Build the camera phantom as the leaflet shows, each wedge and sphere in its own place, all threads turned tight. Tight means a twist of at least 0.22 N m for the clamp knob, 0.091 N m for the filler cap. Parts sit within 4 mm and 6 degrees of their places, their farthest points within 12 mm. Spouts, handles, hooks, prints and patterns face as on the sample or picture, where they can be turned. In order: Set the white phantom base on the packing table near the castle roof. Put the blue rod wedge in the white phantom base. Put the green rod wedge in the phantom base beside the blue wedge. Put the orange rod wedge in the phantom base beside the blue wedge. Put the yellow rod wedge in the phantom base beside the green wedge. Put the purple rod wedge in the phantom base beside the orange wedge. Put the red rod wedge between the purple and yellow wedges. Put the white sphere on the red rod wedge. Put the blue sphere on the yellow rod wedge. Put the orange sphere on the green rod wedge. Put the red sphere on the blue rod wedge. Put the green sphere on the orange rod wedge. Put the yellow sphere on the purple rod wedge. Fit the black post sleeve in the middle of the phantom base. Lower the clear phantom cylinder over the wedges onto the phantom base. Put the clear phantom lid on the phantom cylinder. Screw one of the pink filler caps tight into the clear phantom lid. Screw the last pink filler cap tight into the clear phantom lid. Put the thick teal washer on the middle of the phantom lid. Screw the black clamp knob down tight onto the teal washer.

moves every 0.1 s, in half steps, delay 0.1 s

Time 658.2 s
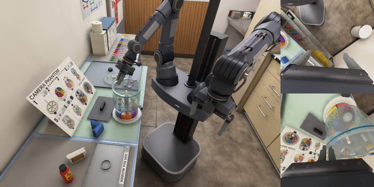C539 R473642442459584464566501425007e544539494 L566616350500600500564500423110e623543402

R502510504
R502502504
hold
hold
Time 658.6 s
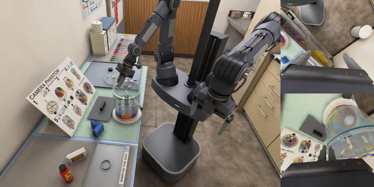C539 R473644442459584464566500425007e542539494 L566616350500600500564500423110e623543402

hold
hold
hold
R499498504
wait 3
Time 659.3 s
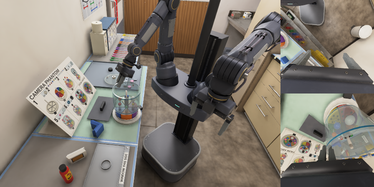C539 R473645442459584464566500425007e542539494 L566616350500600500564500423110e623543402

Re505500494
hold
Re512502484
Re517504478
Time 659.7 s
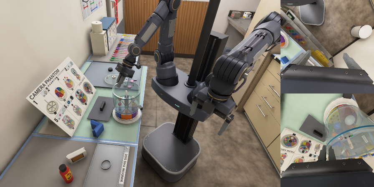C539 R473645442459584464566500425007e543539493 L566616350500600500564500423110e623543402

Re517504478
Re517506478
Re518506473
Re522508469
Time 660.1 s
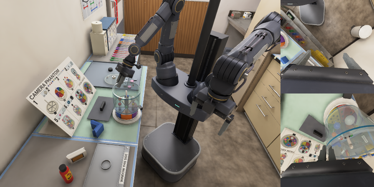C539 R473645442459584464566500425007e547540487 L566616350500600500564500423110e623543402

Re524512465
Re527516458
Re531518450
Re533524444
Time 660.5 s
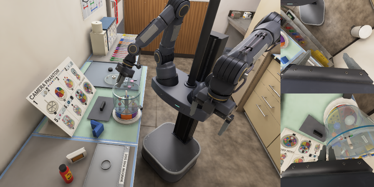C539 R473645442459584464566500425007e552543479 L566616350500600500564500423110e623543402

Re533530440
Re533538434
Re532544432
R500498503e526544437
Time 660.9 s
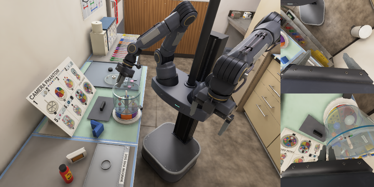C539 R473645442459584464566500425007e560549465 L566616350500600500564500423110e623543402

R500506503e508528460
R500516500497500498500
R500528500
R500538503
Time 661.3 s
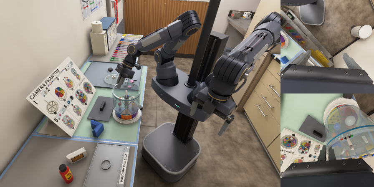C539 R472647442459584463566499425007e560556456 L566616350500600500564500423110e623543402

R502540504
R503536502
R502526501
R500520503
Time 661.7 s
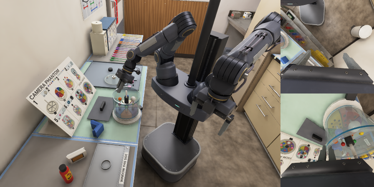C539 R472655442459584463566499425007e556557453 L566616350500600500564500423110e623543402

R502512504
R502508504
R500504503
hold
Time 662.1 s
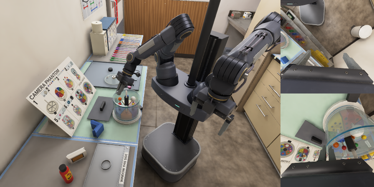C539 R472659442460584463566499425007e553559450 L566616350500600500564500423110e623543402

hold
R500502503500500500510
R500502503500500500507
hold
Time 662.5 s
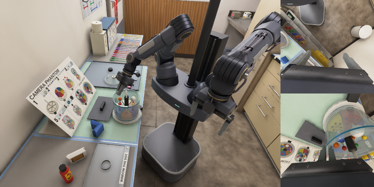C539 R472659442460584463566499425007e553559450 L566616350500600500564500423110e623543402

R500500503
hold
hold
hold
hold
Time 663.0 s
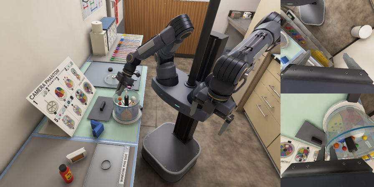C539 R472660442460584463566499425014e553559450 L566616350500600500564500423110e623543402

hold
R500490503
R500480503
R500464503501500498500
R502448504504500495528
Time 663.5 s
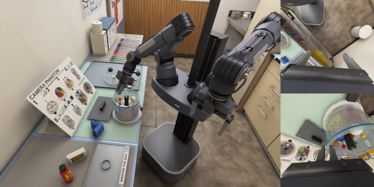C539 R472657442460584463566499425014e554558452 L566616350500600500564500423110e623543402

R500444510505500494500
R497452520508500493500
R490464540508500493500e500498503
R485478556508500493500e480496503
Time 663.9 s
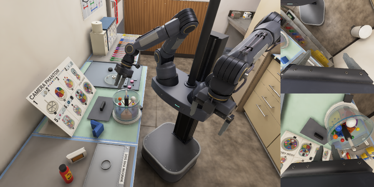C539 R472646445464587467566499425034e559554457 L566616350500600500564500423110e623543402

R483486562506500492500
R483490558506500492500
R487494543
R493496525504500498500
